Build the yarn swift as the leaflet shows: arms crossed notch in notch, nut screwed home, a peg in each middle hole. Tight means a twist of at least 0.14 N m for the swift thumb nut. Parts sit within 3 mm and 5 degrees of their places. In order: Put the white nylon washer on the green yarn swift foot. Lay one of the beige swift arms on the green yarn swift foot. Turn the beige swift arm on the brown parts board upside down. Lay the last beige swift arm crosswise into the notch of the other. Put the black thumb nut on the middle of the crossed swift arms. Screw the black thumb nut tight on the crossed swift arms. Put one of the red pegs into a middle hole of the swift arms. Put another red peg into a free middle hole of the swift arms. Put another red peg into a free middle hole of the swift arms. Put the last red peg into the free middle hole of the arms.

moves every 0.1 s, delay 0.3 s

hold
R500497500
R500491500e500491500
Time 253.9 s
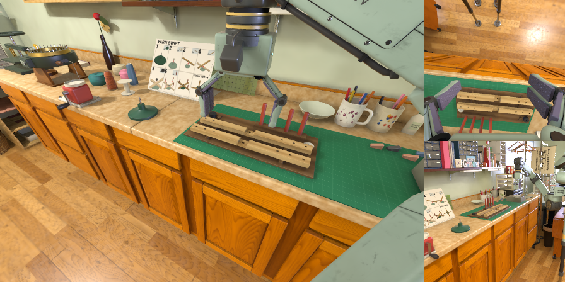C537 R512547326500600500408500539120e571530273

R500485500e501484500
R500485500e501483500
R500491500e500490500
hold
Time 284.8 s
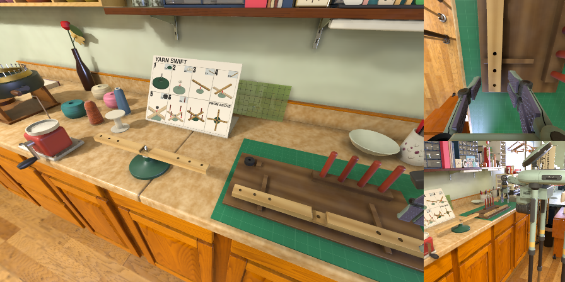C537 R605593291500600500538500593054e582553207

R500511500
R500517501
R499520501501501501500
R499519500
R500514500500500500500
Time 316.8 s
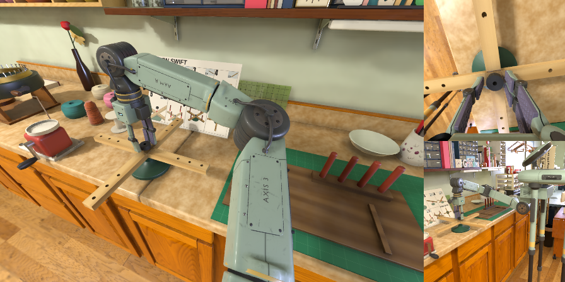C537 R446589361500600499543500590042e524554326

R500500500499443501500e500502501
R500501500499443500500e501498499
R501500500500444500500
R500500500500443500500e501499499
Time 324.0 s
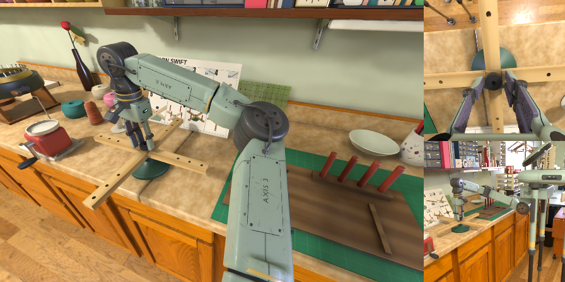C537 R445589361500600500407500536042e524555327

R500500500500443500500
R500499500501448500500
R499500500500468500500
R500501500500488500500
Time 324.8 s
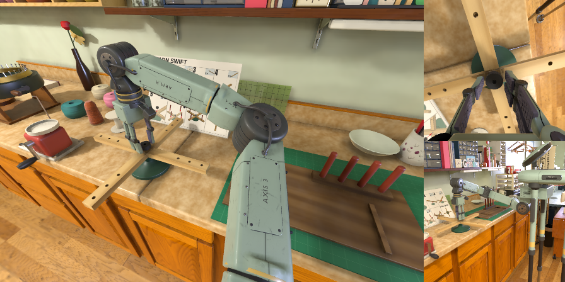C537 R446589361500600500439500421042e524557327

R501499500500504500500
R501499500500524500500e501491497
R501499500500545500500
R500499499500556500500
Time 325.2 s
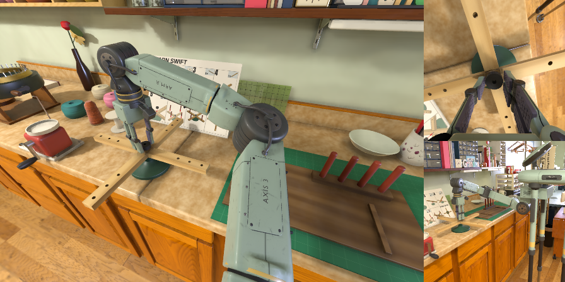C537 R446589361500600500438500422033e524557327

R500500499500557500500
R500500499500556500500
R500500499500557500500
R499500500500558500500
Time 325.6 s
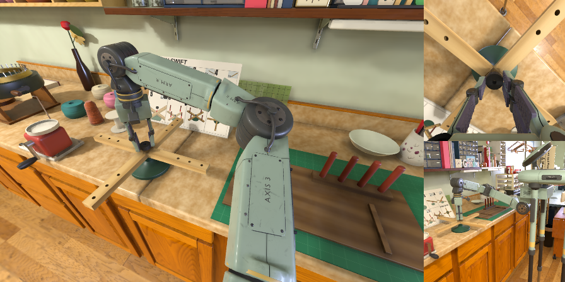C537 R446589361500600500403500478033e525552325

R500500500500557500500
R499500500500557500500e499495498
R499500500500558500500
R499500500500557501500e501501500
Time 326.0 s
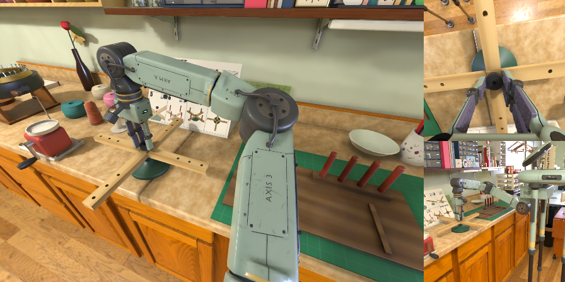C537 R446589361500600500414500550032e525547323

R499500500501557501500e501502501
R499500500500557500500e500504502
R499500500500558500500e499501501
R499500500500557500500e500500500
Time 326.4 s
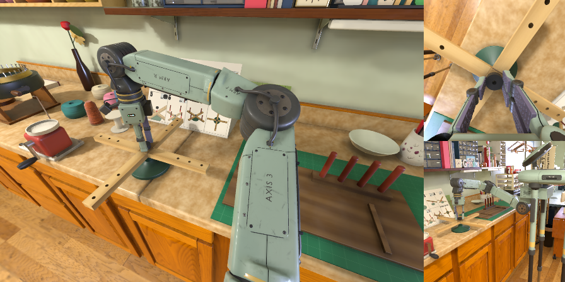C537 R446589361500600500493500600032e525545322

R499500500501557500500e500501500
R499500500501557500500
R499500500500557501500e500501501
R499500500500558501500
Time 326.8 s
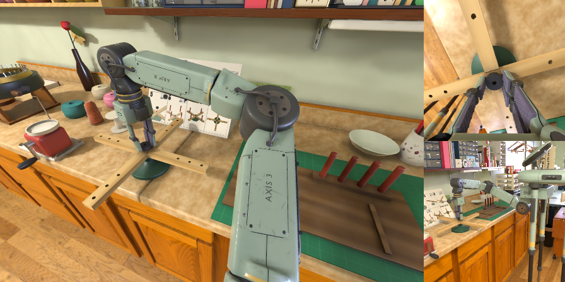C537 R446589361500600500572500569032e525545322

R499500500500557500500e499503502
R499500500500558500500
R499500501500557501500e500502501
R499500501501557500500e500503501
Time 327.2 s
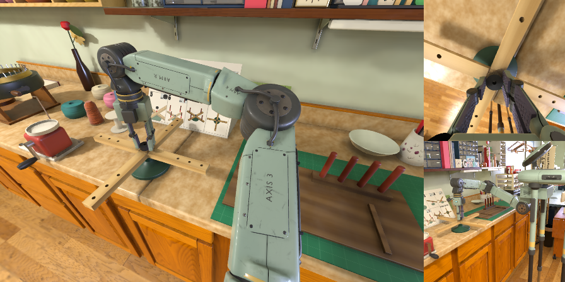C537 R446589361500600500600500490032e525545322

R499500501500558500500
R499500501500559500500e500494497
R499500501501553501500e500500500
R499500501501532501500
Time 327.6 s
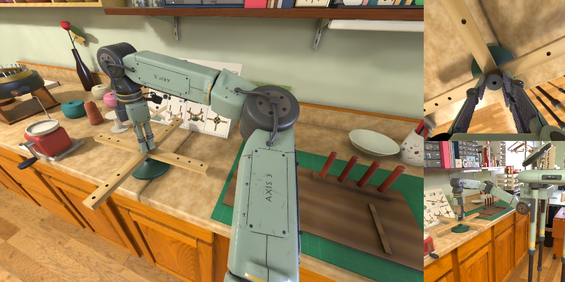C537 R446589361500600500566500425032e525545322

R499500501500512500500
R499500501500502500500
hold
hold
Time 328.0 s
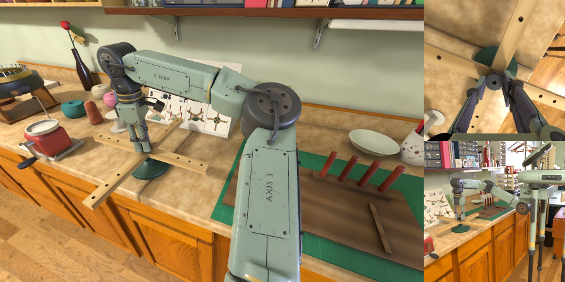C537 R446589361500600500498500400032e525544321

R499499501500500501510
R499499501500496501500
R500500501500475500500
R500500501501454500500
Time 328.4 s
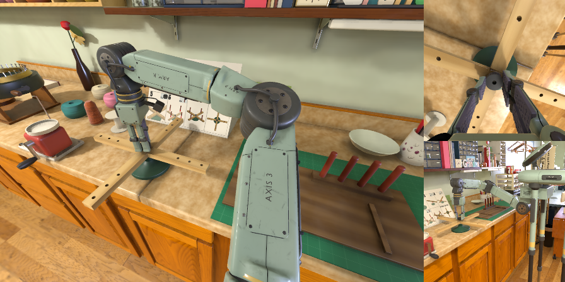C537 R446589361500600500497500400032e525544321

R500500500500444500500
R500500500500443500500
R500500500500442500500e498516508
R499500500500443500500
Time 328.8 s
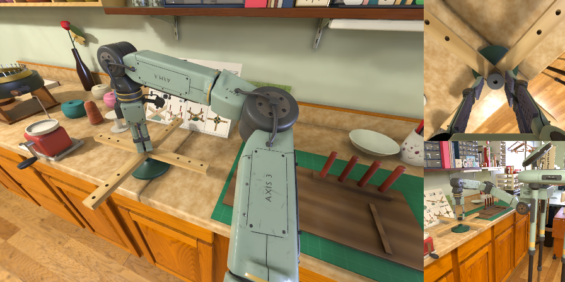C537 R445589361500600500532500405042e525546323

R499501500500443500500
R500500500501442500500
R500500499501443500500e501500500
R500500499500443500500
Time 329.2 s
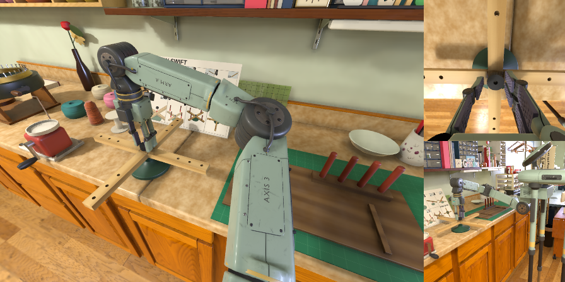C537 R445589361500600500597500474042e525553325

R500500500500442500500e499502501
R500501500500442500500e500498499
R501500500500443499500
R501499500500442500500
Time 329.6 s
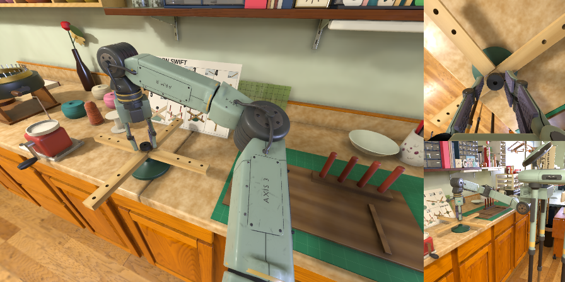C537 R445589361499600500582500557042e525555326

R500500500500444500500e501497499
R500501500500443500500
R500499500500443500500e500501500
R500500500500443500500e501496498
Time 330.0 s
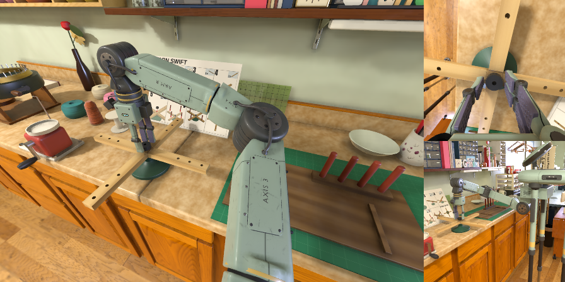C537 R446589361500600500509500600042e524556327

R501500500500444500500
R501500500500442500500
R500501501500442500500e500498499
R500500500500442500500
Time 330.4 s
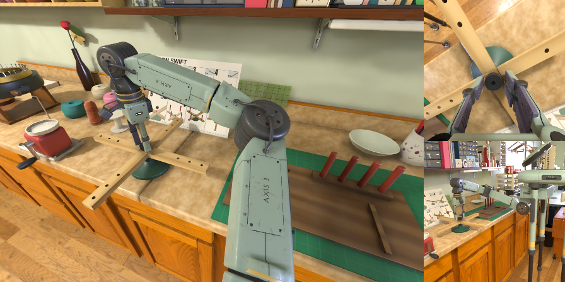C537 R446589361500600500431500572042e525554326

R500499500500443500500e500500500
R500500500500443500500e500496499
R500500501501443500500
R500500500500447500500
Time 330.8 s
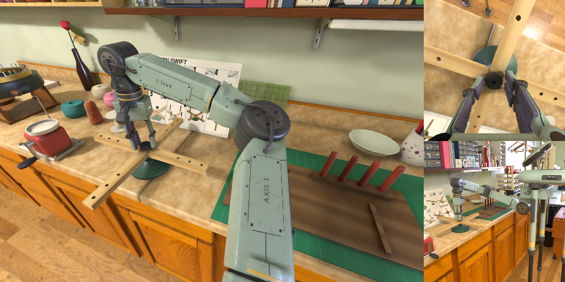C537 R446589361500600500400500493042e525555326

R500501500500466500500
hold
hold
R500499500500500500500
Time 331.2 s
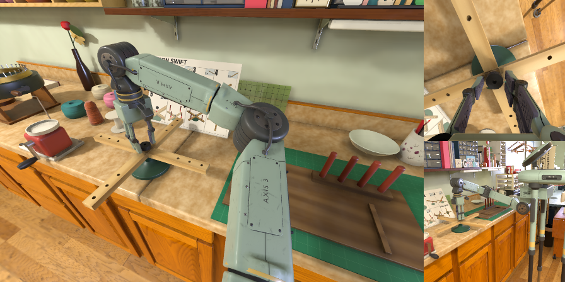C537 R446589361500600500435500424042e524556327

hold
R499500500
R500500500500500500489
R500501500
R500501499500504499500
R500501499500524499500
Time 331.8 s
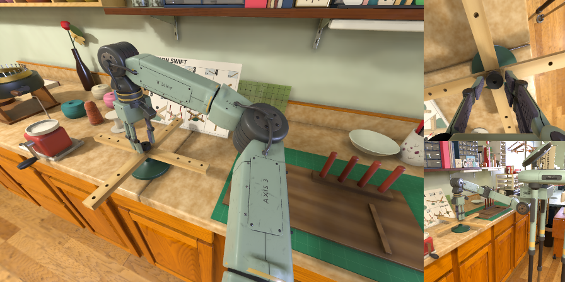C537 R446589361500600500439500421042e524557327

R500500499500546500500
R500500499500556500500
R500500499500557500500
R500500499500558500500e503484493
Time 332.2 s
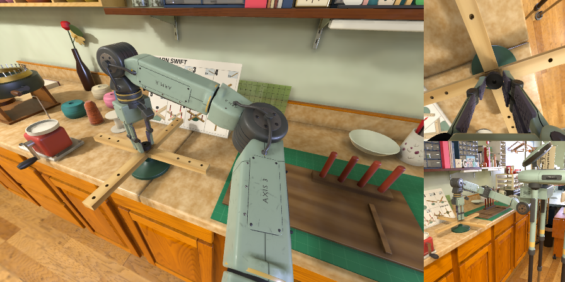C537 R446589361500600500428500431032e524556327

R500500499500557500500
R499500499500556500500
R499500499500557501500
R499500499500558501500e501495497
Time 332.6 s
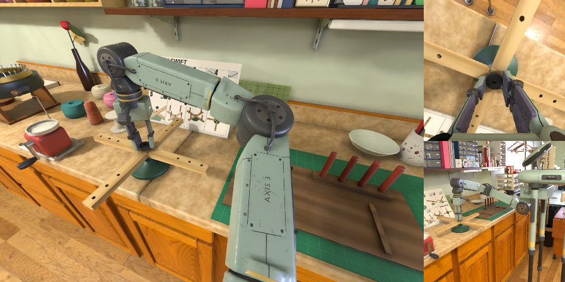C537 R446589361500600500401500510032e525550324

R499500499500558500500e500498499
R498500499500558500500e499502501
R498500499500557500500e499501501
R498500500500557500500e500501500
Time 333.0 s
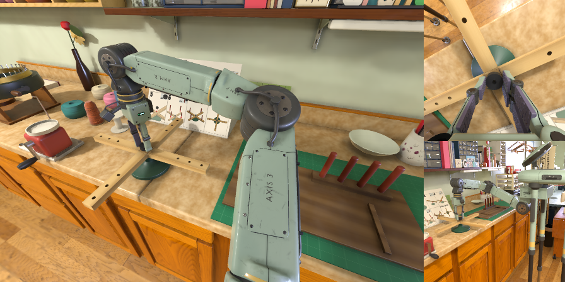C537 R446589361500600500442500582032e526545322

R498500500501557500500e499501501
R498500500501558501500
R498500500501558501500e501502501
R499500500500557500500
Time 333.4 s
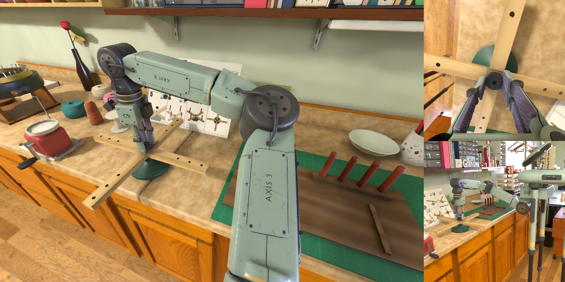C537 R446589361501600500525500597032e525545322

R499500500500557501500e499503502
R499500500500558500500
R499500501500557500500e499501500
R499500501501558500500e500502501
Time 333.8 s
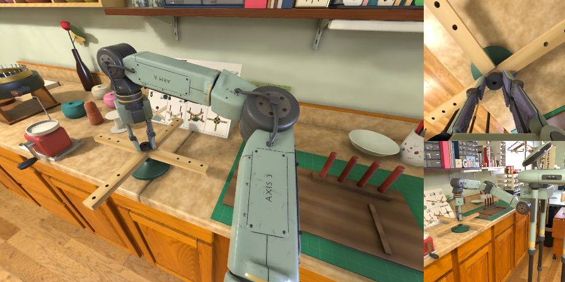C537 R446590361500600500585499553032e525545322

R499500501501554501500
R499500501500542501500e500500500
R499500501500526500500e499508504
R499500501500520500500
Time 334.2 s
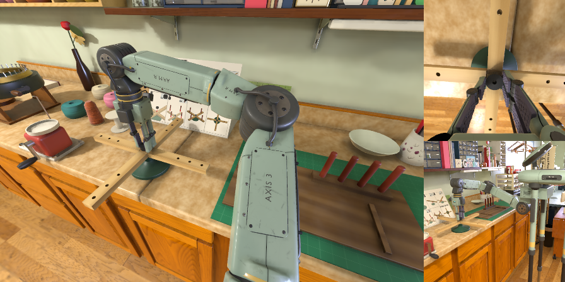C537 R446589361501600500591499459032e525545322

R499500501500519500500
R500500501501519500500
R500500500501521500500
R500500501500535501500
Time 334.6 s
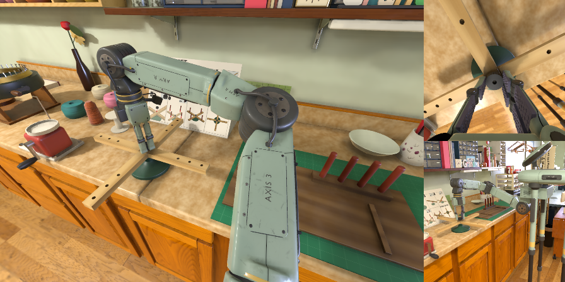C537 R446590361500600500561500421032e525546323

R500500501500545501500
R500500500500532500500
R500500500500511500500
R500500500500502500500
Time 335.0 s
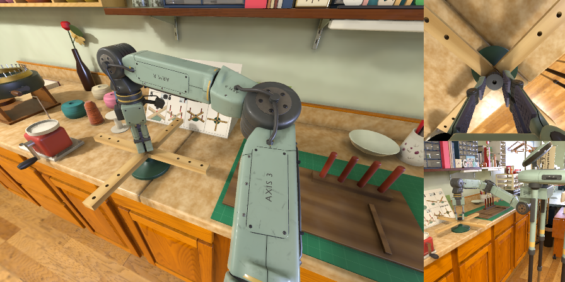C537 R446590361500600500526500404032e525543321

hold
R500500500500500500510
hold
R500500501500496499500
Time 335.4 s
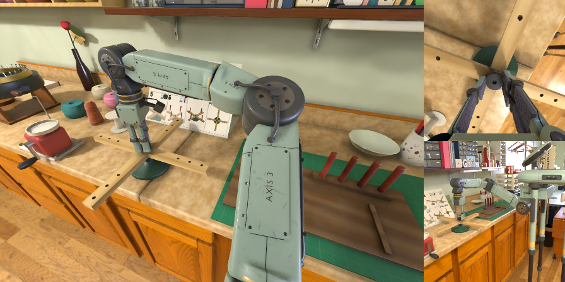C537 R446590361500600500498500400032e525540320

R500500500500476499500e499509505
R499500500500456500500
R500500500500447500500
R500500500500444500500
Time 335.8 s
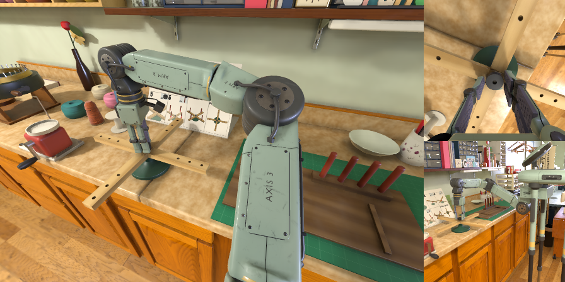C537 R446590361500600500500500400042e525541320

R500500500500445500500
R499500500500446500500
R500500500500445500500
R500500500500444500500
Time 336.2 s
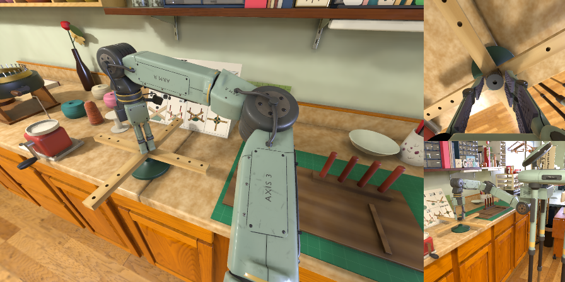C537 R446589361500600500560500420042e525547323

R500500500500445500500e498514506
R499500499500444500500
R500501499500445499500e499502501
R500500500500444499500e500498499
